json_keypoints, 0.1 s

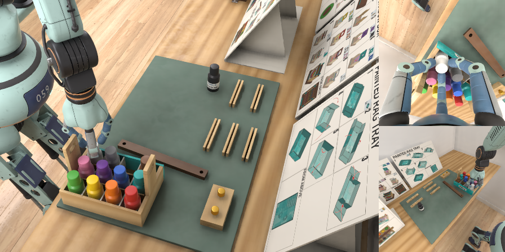R 310 -203 97, 0 0 -100, 100 4 0, 28, tips 0 -22 146, 19 12 146, -19 10 146. Base. Camera 676 -772 821, -17 68 -72, 97 26 2
{"arm": {"points": [309.4, -203.0, 217.0, 285.7, -204.1, 97.0, 334.0, -202.3, 97.1], "thumb": [0.0, -22.3, 145.9], "index": [19.2, 11.7, 146.1], "middle": [-19.1, 10.4, 146.2]}, "base": [0.0, 0.0, 0.000]}

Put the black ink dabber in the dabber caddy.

{"arm": {"points": [312.5, -198.4, 239.1, 284.9, -199.7, 119.0, 341.2, -197.6, 119.2], "thumb": [0.0, -26.1, 146.7], "index": [23.0, 13.6, 146.8], "middle": [-23.1, 13.5, 146.7]}, "base": [0.1, 0.0, 0.000]}
